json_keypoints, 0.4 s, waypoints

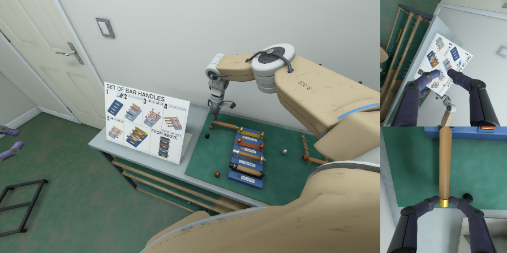R 490 -372 871, -3 -4 -100, -70 72 0, 17, tips 0 -16 145, 0 17 146. L 462 272 1130, 55 -51 -67, 77 0 64, 14, tips 0 16 146, 0 -15 147. Base. Head -26 49. Camera 90 -33 1411, 59 -29 -75, -44 -90 0
{"right": {"points": [493.7, -367.9, 991.3, 502.5, -385.3, 871.5, 477.0, -359.0, 871.4], "thumb": [0.0, -16.2, 145.3], "index": [0.0, 17.0, 146.2]}, "left": {"points": [396.7, 333.1, 1210.1, 475.5, 272.3, 1140.9, 449.4, 272.4, 1119.4], "thumb": [0.0, 15.6, 145.8], "index": [0.0, -14.8, 146.7]}, "base": [0.0, 0.0, 0.000], "head": [-0.452, 0.850]}

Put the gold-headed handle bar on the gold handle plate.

{"right": {"points": [445.5, -415.3, 988.8, 448.9, -427.6, 869.0, 433.8, -411.7, 868.9], "thumb": [0.0, 13.8, 128.8], "index": [0.0, -25.5, 118.6]}, "left": {"points": [396.8, 333.2, 1210.0, 475.6, 272.5, 1140.8, 449.6, 272.6, 1119.3], "thumb": [0.0, 15.7, 145.8], "index": [0.0, -14.6, 146.9]}, "base": [0.1, 0.0, 0.000]}
